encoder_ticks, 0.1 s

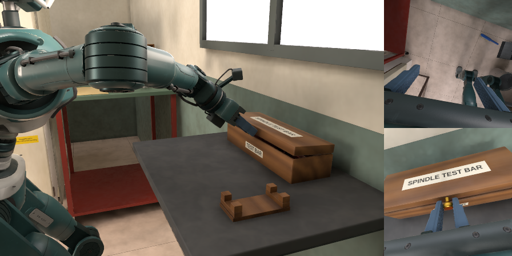R joints 112 63 -121 116 -136 53 -104, 561 -296 83, 77 -4 -64, -5 -100 0, 20. L joints 86 -21 68 103 89 110 99, 408 408 122, 0 0 -100, 0 -100 0, 110. Torso joints 344. Base. Camera 112 -974 328, 37 88 -29, 92 -39 -1
3324,2767,675,3369,503,2649,865,20,3025,1804,2826,3222,3062,3305,3172,110,344,0,0,2048

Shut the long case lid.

3316,2768,673,3372,493,2649,873,17,3026,1804,2825,3223,3062,3305,3172,110,344,0,0,2048
